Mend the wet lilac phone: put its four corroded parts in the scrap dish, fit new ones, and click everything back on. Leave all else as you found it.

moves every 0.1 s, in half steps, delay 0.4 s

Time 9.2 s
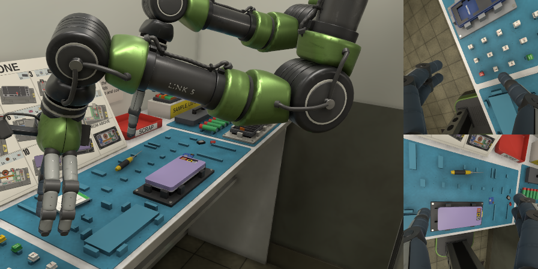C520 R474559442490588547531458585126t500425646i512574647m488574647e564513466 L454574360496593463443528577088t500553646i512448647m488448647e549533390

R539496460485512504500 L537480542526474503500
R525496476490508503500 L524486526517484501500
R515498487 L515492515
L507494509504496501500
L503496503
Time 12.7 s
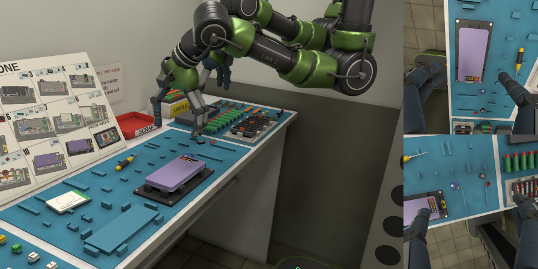C520 R509559487491595530553480582126t500425646i512574647m488574647e596520528 L491568445499600500412499548088t500553646i512448647m488448647e587534460

hold
hold
hold
hold
hold
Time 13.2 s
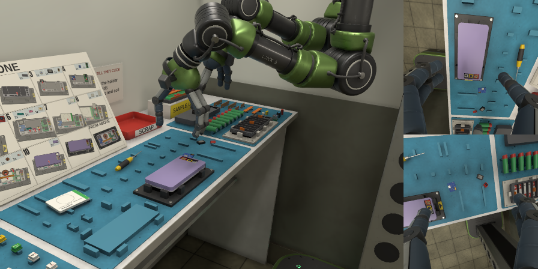C520 R509559488491595530553479582126t500425646i512574647m488574647e596520531 L491569446500600501412499548088t500553646i512448647m488448647e587534463

hold
R502502499 L502502499
R503514503e500516500 L502514501e500516500
R503532503e500534500 L503532503e500534500
R503552503e500550500 L503550503e500550500
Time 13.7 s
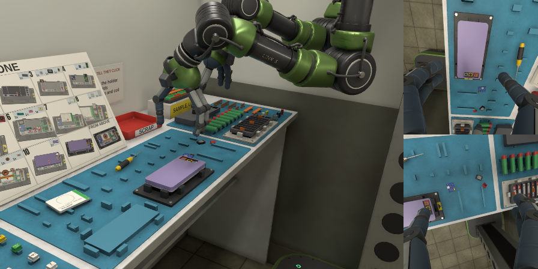C520 R510559489491595530553479582126t500425646i512574647m488574647e596520531 L492568447500600501412499548088t500553646i512448647m488448647e588534463

R502564501e500558500 L502562501e500556500
R502568499e500558500 L502566499e502558499
R504562499e500558500 L502562499e500558500
R504546501e498556499 L504546501e498558499
hold
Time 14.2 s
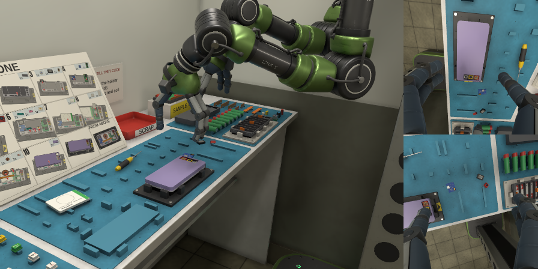C520 R510563489491595530553479582126t500425646i512574647m488574647e596524531 L492572447500600501412499548088t500553646i512448647m488448647e588538463

hold
hold
hold
R495506491 L499508496499500498500
R490512478500498500500 L496514493497500497500
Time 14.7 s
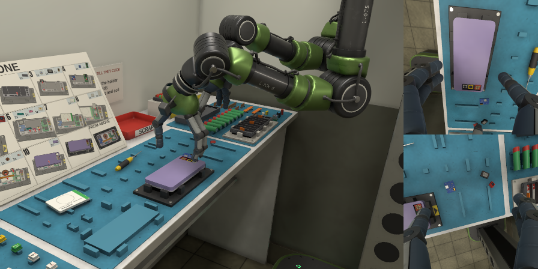C520 R510574489491595530553479582126t500425646i512574647m488574647e597535531 L492583447500600501412499548088t500553646i512448647m488448647e588549463

R481522462 L496520493
R478528450501496502500 L497522497
R480528450499496502500 L500518500
R486522456 L502512499
R494512471
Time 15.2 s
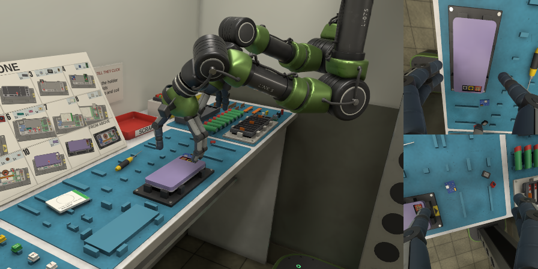C520 R509575488491595530553479582126t500425646i512574647m488574647e596535530 L491585447500600500412500548088t500553646i512448647m488448647e587550463

hold
hold
R502500499
L502498501
hold
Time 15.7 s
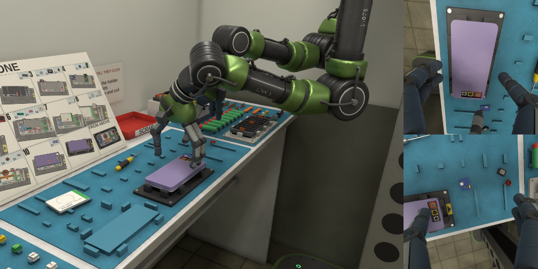C520 R505580479490595530552480583126t500425646i512574647m488574647e592531525 L491588446501600499412501548088t500553646i512448647m488448647e587550462

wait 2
R501518504500498500500 L504522505499500498500
R500536506 L505544509499498498500
R500552508 L505558509
R500554506500498500500 L504554505
R502548506 L505538503
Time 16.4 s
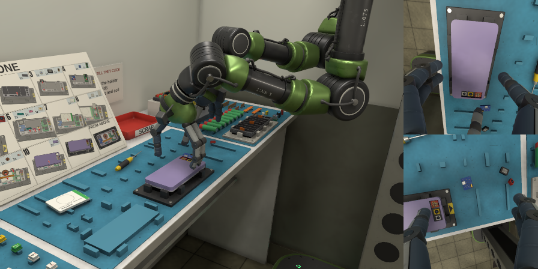C520 R505580479489595529552480583126t500425646i512574647m488574647e592531525 L491588446501600499412501548088t500553646i512448647m488448647e587550463

R503538503 L504520501
R502528501
R502522501
hold
hold
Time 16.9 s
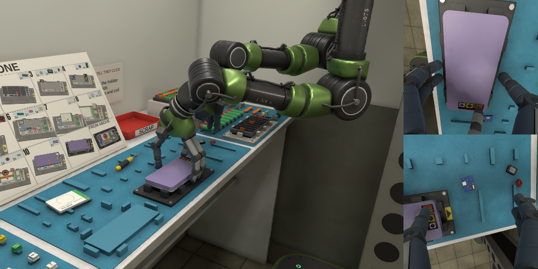C520 R504590480489595529550480584126t500425646i512574647m488574647e592531526 L491597447502600499412502547088t500553646i512448647m488448647e588549463

hold
hold
Rt500498499
R505510503
L500498500
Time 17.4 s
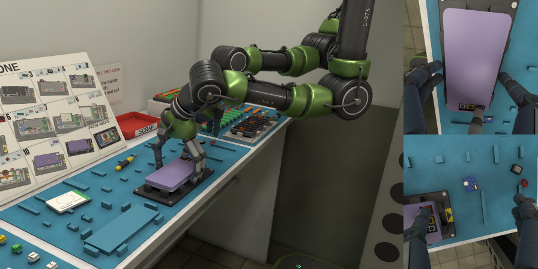C520 R504592480488595528550482584126t500426646i512574647m488574647e592531526 L492598447502600499412502547088t500553646i512448647m488448647e589549463

Rt500497499
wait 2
Rt500497499 Lt500497500i500504500m500504500
Lt500489496i500512495m500512495
Lt500489495i500512494m500512494
Lt500491495i500506498m500506498
Rt500496499 Lt500492502i500507503m500507503
Rt500496498 Lt500480501i500516502m500516502
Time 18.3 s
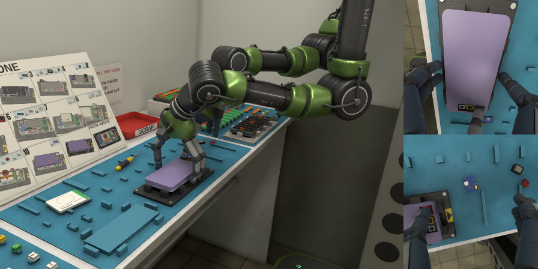C520 R504592480487595527550482585126t500426646i512574647m488574647e592532526 L491598447502600499412502547087t500553646i512449647m488449647e588549463

L501496502t500470497i500526499m500526499
Rt500496498 Lt500470495i500526497m500526497
Rt500496498 Lt500469494i500527494m500527494
L500494500
L500488500
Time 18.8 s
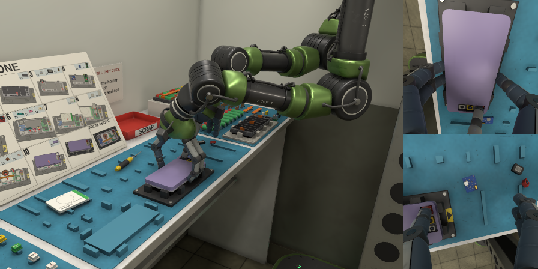C520 R504592480487595527550482585126t500426646i512574647m488574647e592532526 L491598447502600499412502547071t500544644i512456645m488456645e588549463

L500482500
R504502501 L501474502
R504466501t500495498 L501462502
R504428501 L501460502
R502416499 L500464500
R502428499 L502476501
R504456501
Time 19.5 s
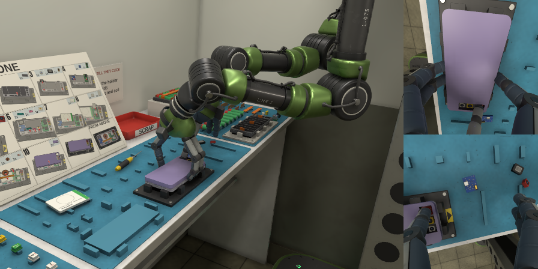C520 R504592480488595527550482585126t500426646i512574647m488574647e592532526 L491596447502600499412502547070t500544644i512457645m488457645e588550463

Rt500502501
Rt500503502
hold
Rt500502501 L502498499
hold
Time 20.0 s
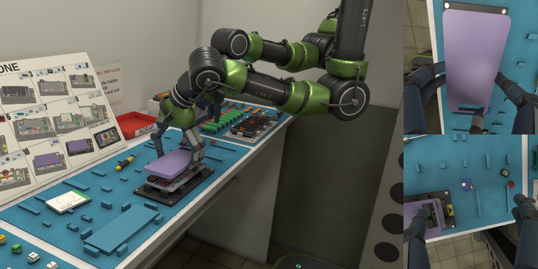C520 R504581480489595529550480584126t500421644i512574647m488574647e592531526 L491591447502600499412502547070t500544644i512457645m488457645e587550463

hold
hold
L504498501
hold
L504498501
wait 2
R494498524505496503500 L502492501t500472495i500522495m500522495
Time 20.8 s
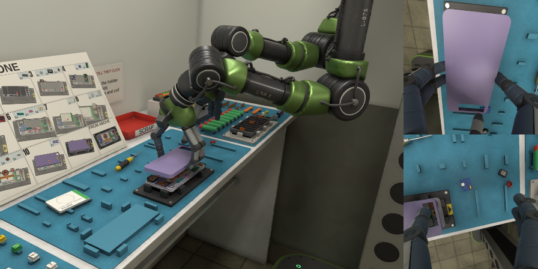C520 R504580480489595529550480584126t500425646i512574647m488574647e591531526 L491590447502600499412502547070t500544644i512457645m488457645e587550463

R486498554509492504500 L501486498t500474496i500520496m500520496
R474496607519484507500 L496482485500502500500t500476497i500519497m500519497
R465496657527476509500 L487480462t500478497i500518497m500518497
R460490713536466511500 L471484427500506500500t500479497
R463486753544458510500 L455490392501508502500t500479498i500517498m500517498
R479478786550450509500 L443494364501510502500t500480498i500516498m500516498
R501474805555444505500 L438496347501512502500
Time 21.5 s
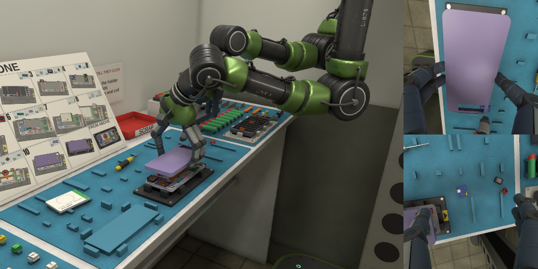C520 R502579486486594533548477585126t500425646i512574647m488574647e592532528 L491589447502600499412502547070t500544644i512457645m488457645e587550462

R529466810558438500500 L436496341500512500500t500480498
R559462803559434494500 L436498341498512501500
R590460782557430488500 L441512348498510501500i500515498m500515498
R616460756554428485500 L447528365498510501500
R640462716548428480500 L465542406
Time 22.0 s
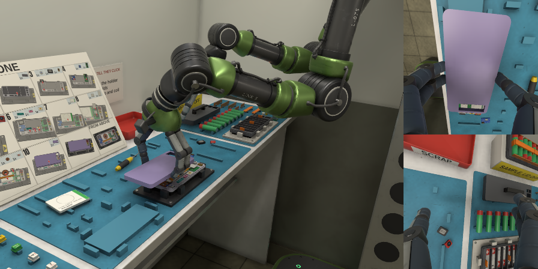C520 R495577534469580551526456586126t500425646i512574647m488574647e599540545 L482588427502600500414502552070t500544645i512457645m488457645e572549456

R654464679542430478500 L481548447
R659468638535434476500 L495540481499502502500
R658472605526440476500 L499526496
R647476571521448478500
R629478545515456481500
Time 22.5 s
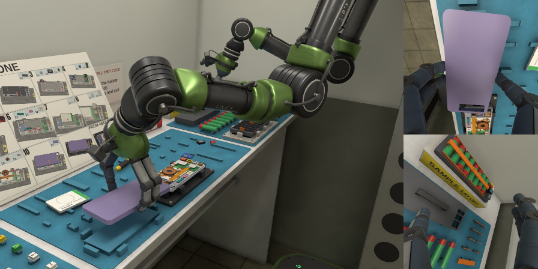C520 R510569588447563557485427567126t500425646i512574647m488574647e619548559 L471591400502600500418502558070t500544645i512457645m488457645e554543440

R599484526511466487500
R570488513507476490500
R543494506504486493500
hold
hold
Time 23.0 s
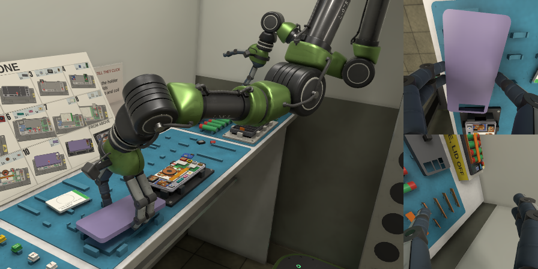C520 R538564608435562544452422541126t500425646i512574647m488574647e638550557 L470597397501600499419501558070t500544645i512457645m488457645e553542439

hold
R502498501
hold
L504500499
L506506498
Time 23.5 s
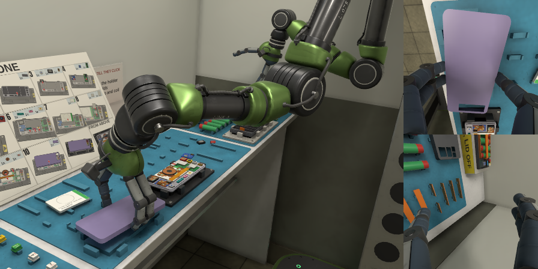C520 R547562609434564539445423533126t500425646i512574647m488574647e642550555 L470597397501600499419501558070t500544645i512457645m488457645e553542439

L506516498502500501500
L506520498
L504522499
hold
hold
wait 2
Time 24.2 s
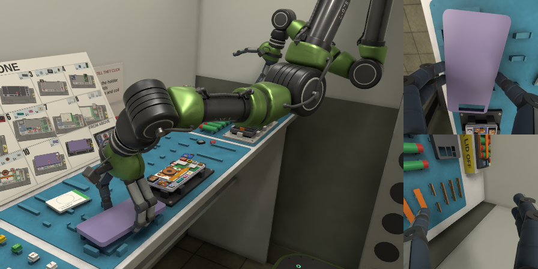C520 R547562610434564539444424533126t500425646i512574647m488574647e642550555 L470599397501600500419501558070t500544645i512457645m488457645e553542439

Lt500486499i500511499m500511499
L502496501t500495500i500504500m500504500
L502488501t500501501i500499501m500499501
L502480501t500502501i500498502m500498502
L502472501t500503501i500497502m500497502
L504468501t500503500i500497501m500497501
L504472499t500502500
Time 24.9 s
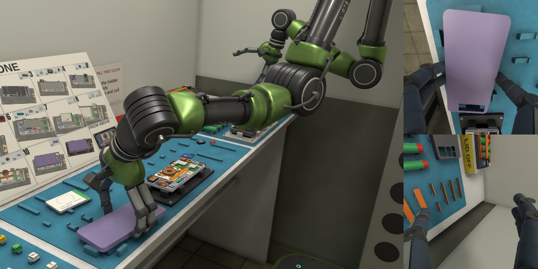C520 R547562610434564539444424533126t500425646i512574647m488574647e642550555 L470601397501600500419500558072t500545645i512456645m488456645e553542438

hold
L502490499
hold
hold
L502498501
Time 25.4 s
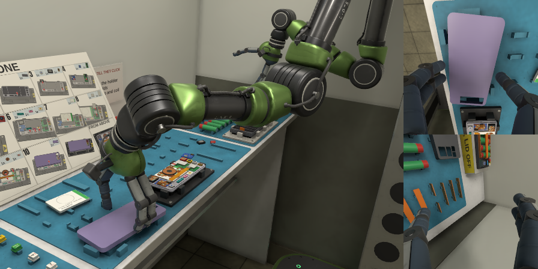C520 R547562610434564539444424533126t500425646i512574647m488574647e642550555 L470596397501600500419500558080t500549646i512453647m488453647e553542439

L502494501t500496500i500504499m500504499
L503478503t500489490i500512489m500512489
L505460511500498500500t500488489i500512488m500512488
L517452545501496502500t500487486i500512487m500512487
L530456583503494503500t500489491i500511492m500510492
L542472621503492503500t500489495i500511496m500510496
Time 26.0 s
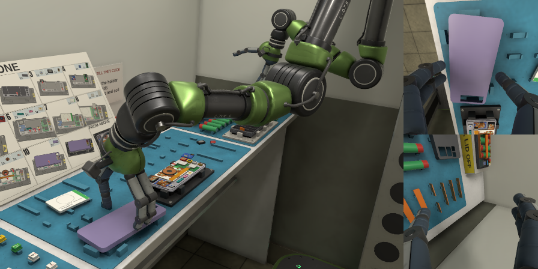C520 R547562610434564539444424533126t500425646i512574647m488574647e642550555 L470595397501600500419500558075t500547645i512455646m488455646e553542438

L550484640504492505500t500491498i500509499m500509499
L553492649504490505500t500488499i500512499m500513499
L554496653504490507500t500498499i500501499m500501499
L554498653504490507500t500494497i500504498m500504498
L554500653504490507500t500495500i500505500m500505500
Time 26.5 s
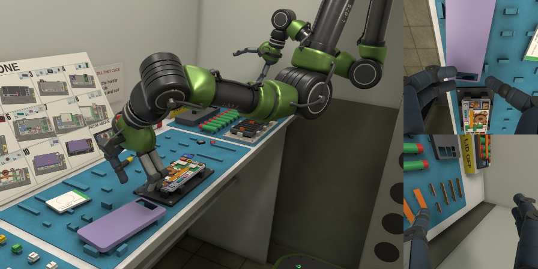C520 R547562609434564539444424533126t500425646i512574647m488574647e642550555 L474588409499600501417499556036t500528630i512475631m488474631e559545444

L552502647504490505500t500496501i500504501m500504501
L549506638504492505500t500497501i500504501m500504501
L538518604504494505500t500497499i500502499m500502499
L525528566503496503500t500493496i500505497m500506497
L513528532t500498499i500502499m500502499
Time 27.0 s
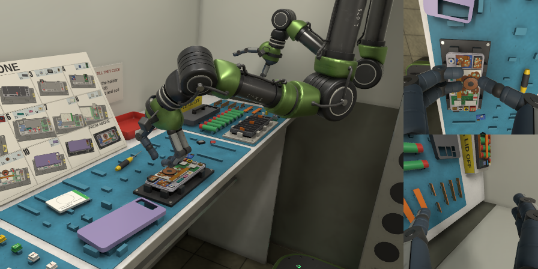C520 R547562610434564539444424533126t500425646i512574647m488574647e642550555 L484588438495600502414494550018t500518629i512483630m488483630e578550459

L506520515t500496498i500504499m500504499
L504510505t500503503i500499502m500498502
Li500498502
Lt500503502
hold
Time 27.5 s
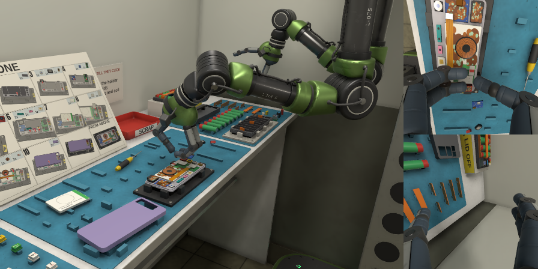C520 R547562610434564539444424533126t500425646i512574647m488574647e642550555 L489592455493600504412492547008t500512627i512487629m488488629e592549463

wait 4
L499500498
hold
hold
hold
L502512499
L501526502
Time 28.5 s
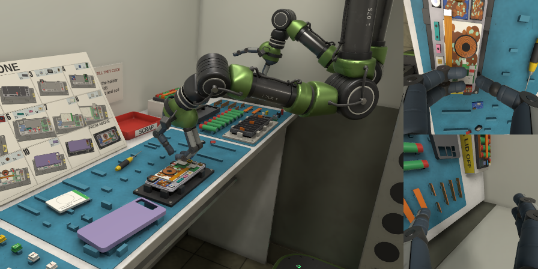C520 R547562610434564539444424533126t500425646i512574647m488574647e642550555 L489593455493600504412492547012t500515629i512486631m488486631e593549464

L501534502
L501534502
hold
L502512499
hold
L502502499
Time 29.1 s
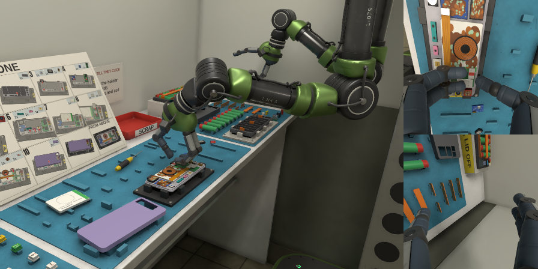C520 R547562610434564539444424533126t500425646i512574647m488574647e642550555 L489596455493600504412492547012t500515629i512486631m488486631e593549463

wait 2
Lt500495500i500505500m500504501
hold
Lt500495500i500505500m500504501
Lt500495500i500505500m500505500
Lt500495500i500505500m500505500
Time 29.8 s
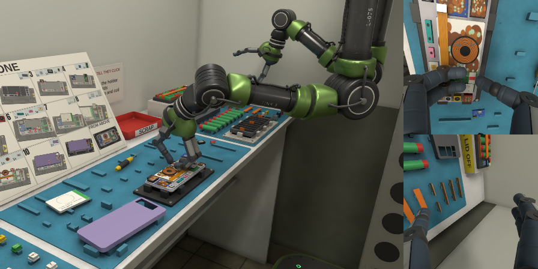C520 R547562610434564539444424533126t500425646i512574647m488574647e642550555 L489599456493600504412492547012t500515629i512486631m488486630e593549463

Lt500501500i500502500m500505500
Lt500498498i500503498m500501499
Lt500494495i500505496m500504497
L500500500t500489493i500507495m500506496
L500494500t500489493i500508495m500507496
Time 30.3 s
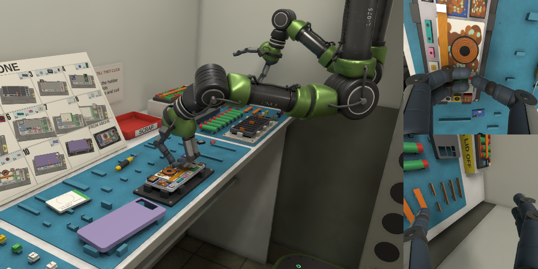C520 R547562610434564539444424533126t500425646i512574647m488574647e642550555 L489599456492600504412491547001t500509630i512491632m488491631e593549463

L502486499
L502478499
L502466499501500502500
L502462499
L502466499
L502474499
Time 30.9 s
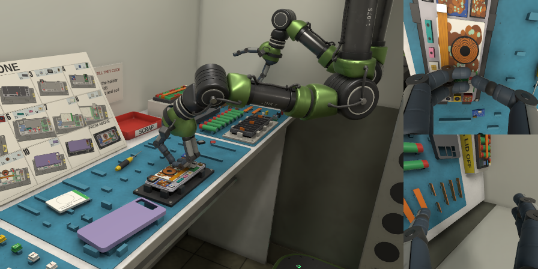C520 R547562610434564539444424533126t500425646i512574647m488574647e642550555 L489599456493600504412492547001t500509630i512492631m488492631e593549464

L502484499
L502490499
hold
hold
hold
